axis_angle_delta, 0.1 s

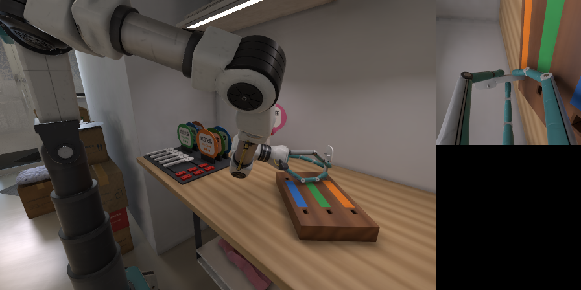R 664 -475 906, 69 -66 -28, 18 54 -82, 23, tips 0 -17 198, 15 8 199, -18 10 200. Base. Camera -16 -716 1209, 61 73 -31, 75 -66 -4

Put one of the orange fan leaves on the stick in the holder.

position: 0.0 0.0 0.0; rotation: 0.08 -0.87 -0.48 0.1; gripper: 3.0; thumb: 0.0 -0.4 0.1; index: 0.4 0.2 0.1; middle: -0.1 0.1 0.0
base: 0.0 0.0 0.0
